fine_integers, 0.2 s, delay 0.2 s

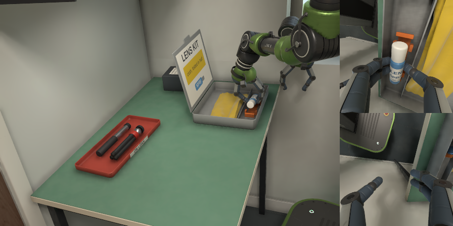R 282 -210 51, 15 8 -99, 88 44 17, 59, tips 0 -39 145, 12 38 146, -12 38 146. L 392 -50 48, -23 -18 -96, 93 26 -27, 24, tips 0 22 145, 12 -19 147, -12 -19 146. Base. Camera -73 1055 668, 54 -69 -48, -82 -57 -11
28242,-20972,5112,15951,25921,2231,5941,0,-3869,14533,1152,3778,14628,-1151,3786,14646,39166,-4995,4758,-18198,-24331,4349,2398,0,2212,14480,1151,-1915,14680,-1152,-1877,14635,0,0,0

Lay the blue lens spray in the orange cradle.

28268,-20972,5089,15944,25912,2229,5972,0,-3895,14535,1151,3815,14631,-1152,3823,14649,39120,-5011,4132,-18202,-24349,4348,931,0,1048,14085,1151,-761,14314,-1151,-1068,14378,12,-2,-1
